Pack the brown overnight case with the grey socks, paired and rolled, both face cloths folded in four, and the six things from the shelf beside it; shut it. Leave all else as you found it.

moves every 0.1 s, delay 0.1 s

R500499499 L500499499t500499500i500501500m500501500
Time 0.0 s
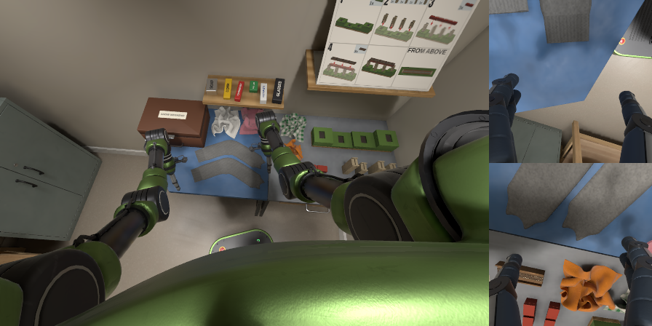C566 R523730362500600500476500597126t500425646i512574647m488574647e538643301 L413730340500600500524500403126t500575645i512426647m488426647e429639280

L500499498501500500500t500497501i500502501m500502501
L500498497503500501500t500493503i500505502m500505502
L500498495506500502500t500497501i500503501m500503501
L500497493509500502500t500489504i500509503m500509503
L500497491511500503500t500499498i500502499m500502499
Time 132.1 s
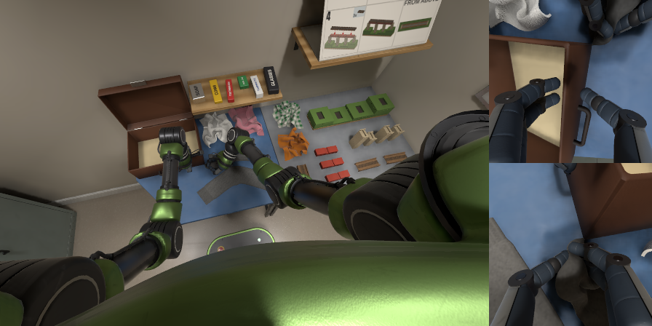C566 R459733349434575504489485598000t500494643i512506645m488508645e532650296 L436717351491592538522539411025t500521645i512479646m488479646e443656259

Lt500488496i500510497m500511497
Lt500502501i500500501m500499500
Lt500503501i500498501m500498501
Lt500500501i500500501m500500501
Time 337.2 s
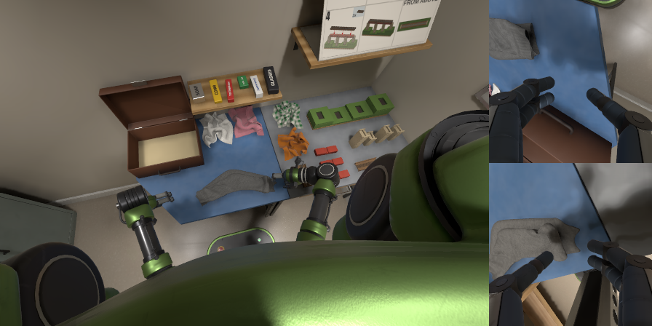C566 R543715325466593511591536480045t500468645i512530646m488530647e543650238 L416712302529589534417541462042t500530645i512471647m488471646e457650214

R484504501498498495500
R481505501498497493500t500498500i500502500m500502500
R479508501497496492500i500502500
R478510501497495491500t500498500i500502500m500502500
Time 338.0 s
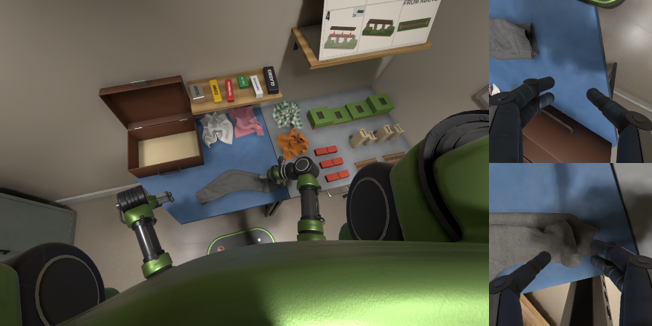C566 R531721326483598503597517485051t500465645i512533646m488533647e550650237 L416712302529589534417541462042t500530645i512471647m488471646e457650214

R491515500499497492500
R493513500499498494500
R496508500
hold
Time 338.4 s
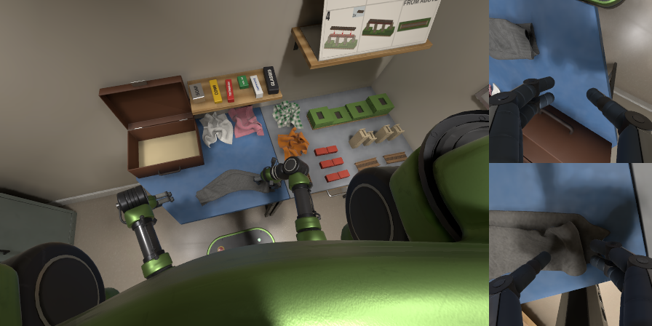C566 R528727326492600501599508488051t500465645i512533646m488533647e554651240 L416712302529589534417541462042t500530645i512471647m488471646e457650214

hold
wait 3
R500501500
hold
R500501500
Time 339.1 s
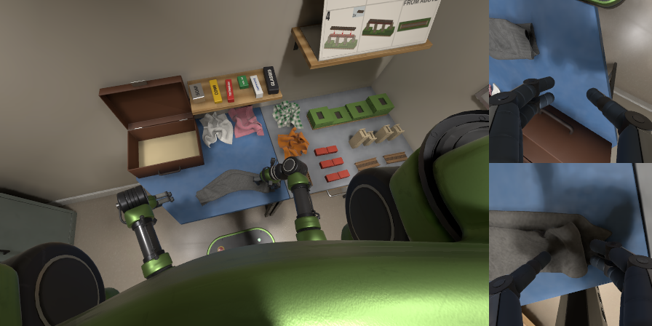C566 R527727326492600501599508489051t500465645i512533646m488533647e554651240 L416712302529589534417541462042t500530645i512471647m488471646e457650214

R500501499
R500501499m500499500
R499501499t500504500i500497500m500497500
R498501499t500503500
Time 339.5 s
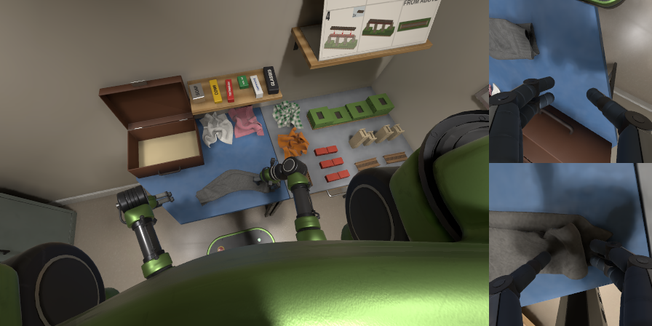C566 R527728326492600501599508488051t500465645i512533646m488533647e554651240 L416712302529589534417541462042t500530645i512471647m488471646e457650214

R498501500t500506499i500495499m500495499
R498501500t500514497i500489498m500489498
R498500500t500501500i500499500m500499500
R497500500t500510498i500492499m500492499
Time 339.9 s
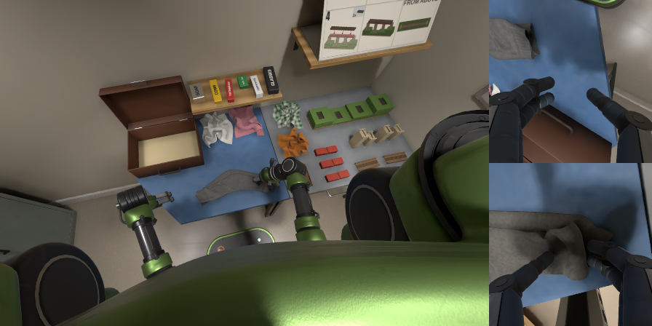C566 R527728326492600501599508489039t500472645i512528646m488528646e554651241 L416712302529589534417541462042t500530645i512471647m488471646e457650214

R497500500t500518494i500485496m500485496
R497500500t500525490i500480494m500480494
R497500499t500520492i500483495m500482495
R497501499t500508499i500492499m500491499
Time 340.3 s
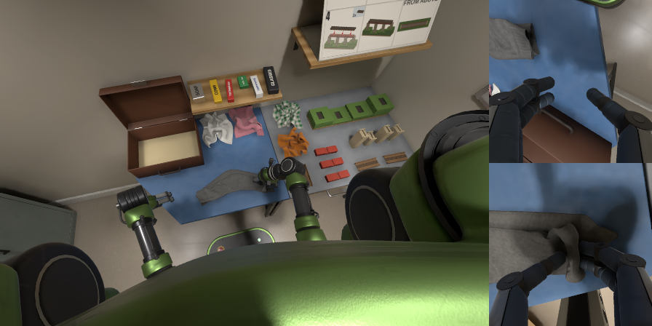C566 R526728326492600501599508488007t500490639i512514643m488514643e554651241 L416712302529589534417541462042t500530645i512471647m488471646e457650214

R497501500t500499503i500498502m500498501
R497502500t500498503i500500502m500499501
Rt500495503i500502501m500501501
R497502500t500493504i500504502m500504502
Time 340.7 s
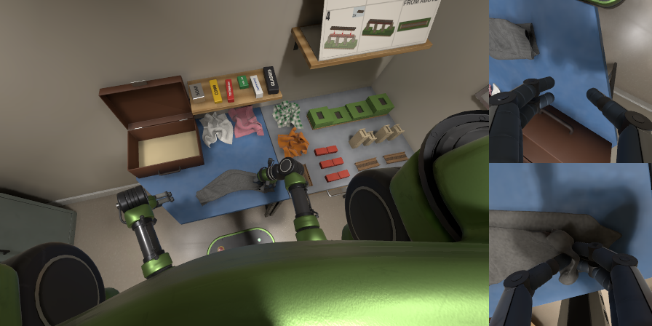C566 R525729326492600501599508488001t500493640i512511644m488510644e555651241 L416712302529589534417541462042t500530645i512471647m488471646e457650214

R497501500t500491504i500505502m500506502
R497501500i500505502m500505502
Rt500501500i500500501m500499500
Rt500508497i500495498m500494498
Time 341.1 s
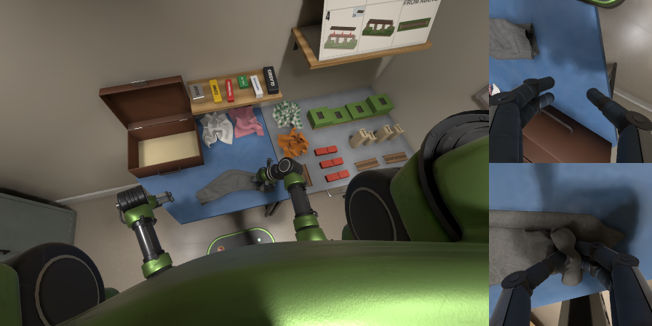C566 R524729326492600501599508489011t500486644i512514645m488514645e555651242 L416712302529589534417541462042t500530645i512471647m488471646e457650214

Rt500514494i500490496m500489496
Rt500515493i500488496m500488496
Rt500515492i500487495m500487495
R500500499t500513494i500489496
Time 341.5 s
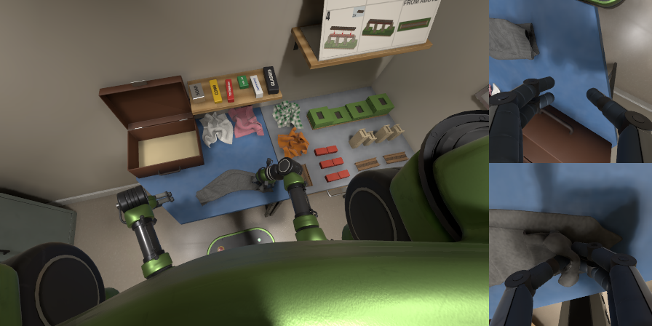C566 R523730326492600501599508489000t500493641i512509643m488509644e555651242 L416712302529589534417541462042t500530645i512471647m488471646e457650214

Rt500512494i500490496m500490496
R500501499t500510496i500492497m500491497
Rt500509497i500493498m500492498
Rt500507497i500494498m500493498
Rt500507497i500495498m500494498
Rt500508496i500493497m500492497
Rt500512494i500490496m500489496
Rt500516492i500487495m500486494
Rt500519489i500485493m500484492
Ri500484493m500483492
Rt500519489
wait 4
R500497499500500497500
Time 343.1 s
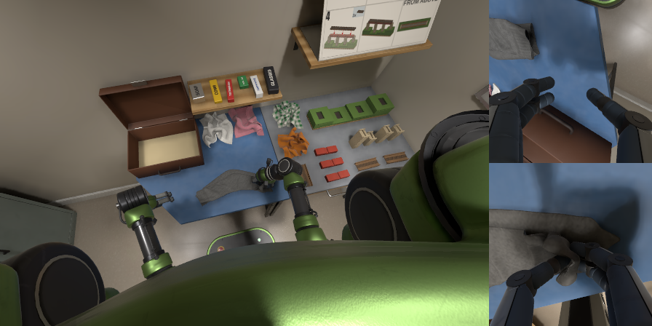C566 R523730326492600501599508489000t500493642i512507644m488508644e555651242 L416712302529589534417541462042t500530645i512471647m488471646e457650214

R499493499499500493500
R497489500499500489500
R496486500498499485500i500484492
R494485501498499483500t500520489
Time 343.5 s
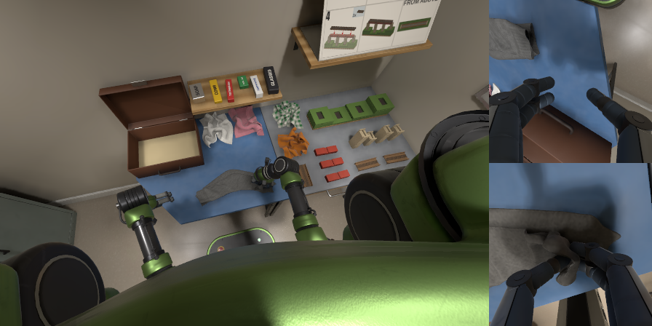C566 R523727326501600500599499489000t500494642i512507644m488508645e556651242 L416712302529589534417541462042t500530645i512471647m488471646e457650214

R492487500498500481500
R490490501498500480500
R488494501498500480500
R486496501498500480500
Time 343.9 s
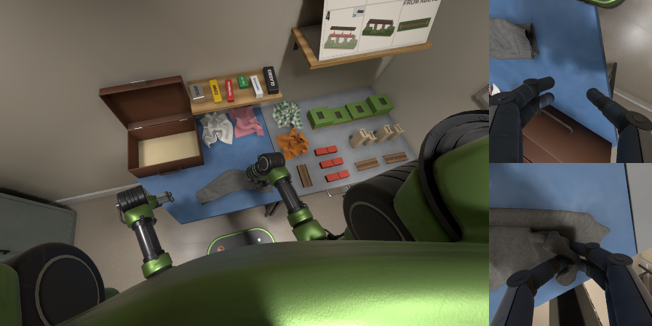C566 R521723327523597497597476490000t500494642i512508644m488508645e558652247 L416712302529589534417541462042t500530645i512471647m488471646e457650214

R484497501498500480500
R482498501498500479500
R482499502498500480500
R483502502498500481500
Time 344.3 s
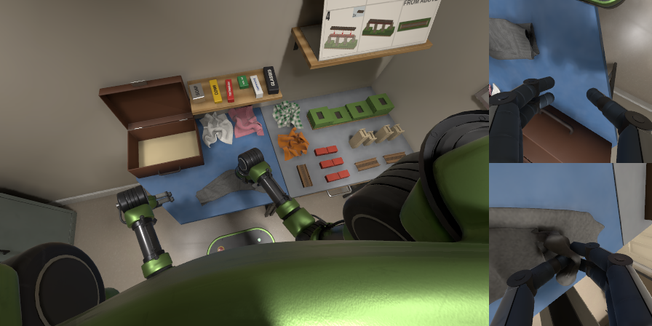C566 R515728328546588495588453491000t500494642i512508645m488508645e554659258 L415718302529589534417541462042t500530645i512471647m488471646e456656215

R485504501498500482500m500482491
R489506500498500485500
R492506500499500489500
R495504500499500493500
